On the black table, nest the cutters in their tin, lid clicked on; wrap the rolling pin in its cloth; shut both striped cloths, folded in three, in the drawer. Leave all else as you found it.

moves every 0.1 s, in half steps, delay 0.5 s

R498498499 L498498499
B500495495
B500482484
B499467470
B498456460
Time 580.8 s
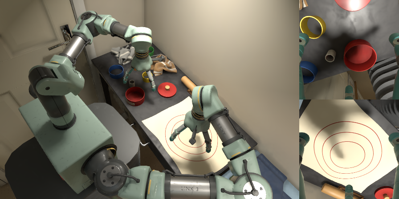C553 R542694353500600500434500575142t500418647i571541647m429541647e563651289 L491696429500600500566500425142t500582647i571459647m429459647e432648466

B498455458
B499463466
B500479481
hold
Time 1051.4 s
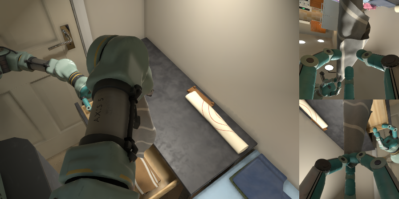C553 R490610342507586550408486537000t500497646i507503645m492508646e478562242 L461663367576508436542569558031t500524647i520488647m479488647e347657416

hold
hold
hold
hold
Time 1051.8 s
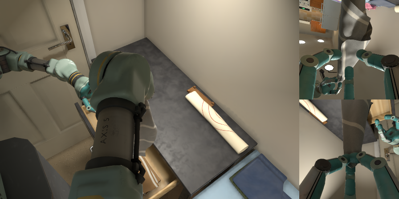C553 R491610342507580560410479538000t500497646i507503645m492508646e480565236 L461663367576508436542569558031t500524647i520488647m479488647e346657416

hold
hold
hold
hold
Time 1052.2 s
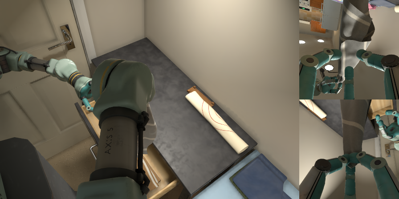C553 R491610343506576564411475537000t500497646i507503645m492508646e482566234 L461663367576508436542569558031t500524647i520488647m479488647e346657416

hold
hold
hold
hold
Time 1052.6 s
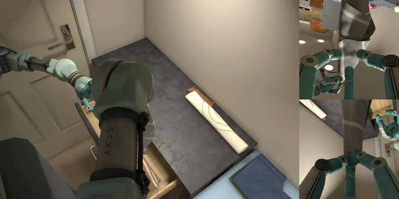C553 R491610343506576564411475537000t500497646i507503645m492508646e482567234 L461663367576508436542569558031t500524647i520488647m479488647e347657416

hold
hold
hold
hold
hold
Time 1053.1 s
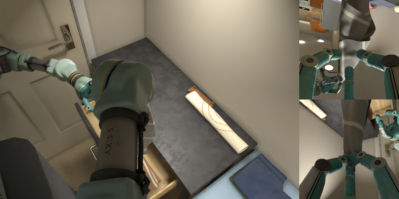C553 R491610343506576564411475537000t500497646i507503645m492508646e482567234 L461663367576508436542569558031t500524647i520488647m479488647e347657416

hold
hold
hold
hold
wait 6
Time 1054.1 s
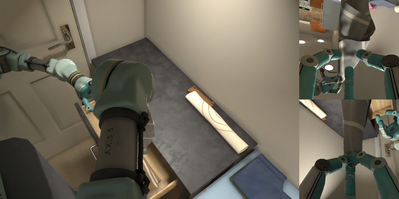C553 R491610343506576564411475537000t500497646i507503645m492508646e482567234 L461663367576508436542569558031t500524647i520488647m479488647e347657416

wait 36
R506500494498502499500 L499500497504498498500
R515502496497502498500 L500502500509498494500
R535504494493500493500 L501508503518498488500
R549506494489500491500 L502512508525496483500
R565508495489498488500 L502516511530494479500
R574510494487500487500 L503518514537494477500
R578510494487500484500 L502520516538494475500
R579512492485500483500 L502520516541494474500
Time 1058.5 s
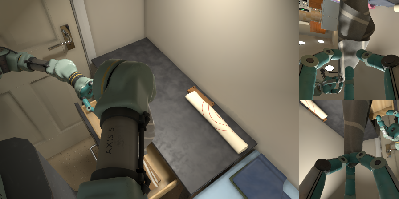C553 R492610343506577564411476538000t500497646i507503645m492508646e482566234 L461664367577508436543568559031t500524647i520488647m479488647e346657416

R579512492485500483500 L502522516539494473500
R579510492484500485500 L503522514539492473500
R579512492486500486500 L503522514539492473500
R579512492486500486500 L503522514541492474500
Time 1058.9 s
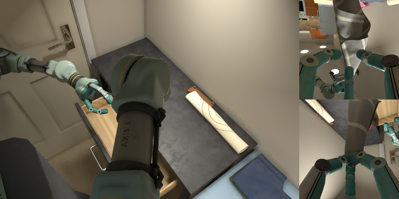C553 R502612342511580559409484539000t500497646i507503645m492508646e483568237 L462667369579510440548552571031t500524647i520488647m479488647e345658415

R579512492486500486500 L504520515541494474500
R579512492485498483500 L504520515541494474500
R575514495487500484500 L503520517541494474500
R567518496487500487500 L503522514539492473500
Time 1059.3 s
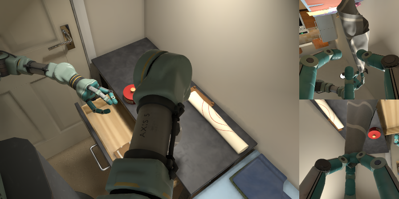C553 R513614341517583553408493540000t500497646i507503645m492508646e484569242 L462670372582511444551532580031t500524647i520488647m479488647e344661414

R550528500491500489500 L503522514539492473500
R532538502493500493500 L504522512538492475500
R516548505 L508522510539494478500
R504554508 L513524506537494481500
